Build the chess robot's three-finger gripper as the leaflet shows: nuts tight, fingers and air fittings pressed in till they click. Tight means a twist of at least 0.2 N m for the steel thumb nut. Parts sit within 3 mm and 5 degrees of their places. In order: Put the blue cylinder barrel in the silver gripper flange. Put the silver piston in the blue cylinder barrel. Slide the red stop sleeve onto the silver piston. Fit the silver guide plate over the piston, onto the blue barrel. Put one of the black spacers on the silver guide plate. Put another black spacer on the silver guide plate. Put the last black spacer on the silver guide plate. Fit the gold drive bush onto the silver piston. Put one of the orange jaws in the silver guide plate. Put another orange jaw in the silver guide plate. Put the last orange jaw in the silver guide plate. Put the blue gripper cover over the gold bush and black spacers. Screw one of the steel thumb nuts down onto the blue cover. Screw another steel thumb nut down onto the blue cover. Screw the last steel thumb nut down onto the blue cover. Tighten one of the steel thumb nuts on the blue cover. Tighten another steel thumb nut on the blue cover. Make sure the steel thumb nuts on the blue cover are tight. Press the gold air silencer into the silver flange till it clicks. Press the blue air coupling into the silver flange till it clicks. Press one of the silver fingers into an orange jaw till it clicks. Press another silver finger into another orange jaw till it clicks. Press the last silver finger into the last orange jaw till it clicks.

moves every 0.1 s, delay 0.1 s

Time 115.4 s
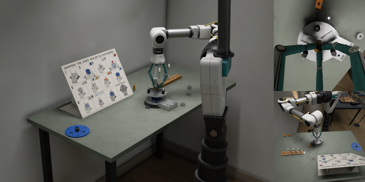C523 R530732809500600500572500431013t500485698i510507697m490506697e616658831

R500503498
hold
R501499499
hold
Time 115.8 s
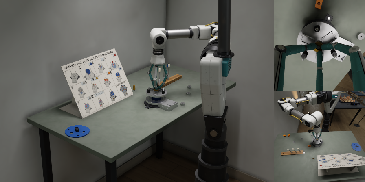C523 R530733809499600500572501431013t500485697i510507697m490506697e616658831

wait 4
Ri494495498m506496498
Rt500501500i499499500m501499500
Rt500494502i507503502m493504502
Rt500490502i512506502m488506502
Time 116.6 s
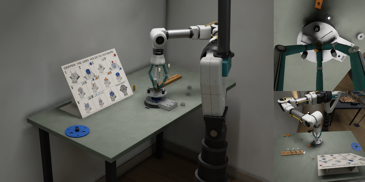C523 R530733809499600500572500431013t500485698i510507697m490506697e617658831

Rt500489502i512506502
Rt500490501i506503501m494503501
Rt500498500
R500498498t500501500
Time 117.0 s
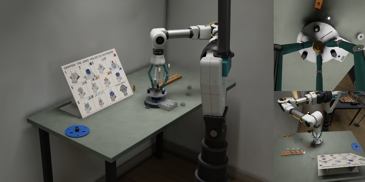C523 R530734809500600500572500431038t500473700i522512699m479512699e617658831

R501495498
R502487500
R507479503
R519475511500501500500
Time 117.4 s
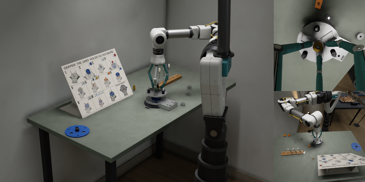C523 R530732809500600500572500431038t500474700i522513700m478513699e617658831

R532478519500503500500
R544488527500505500500
R550499530500506500500
R553507532500507499500
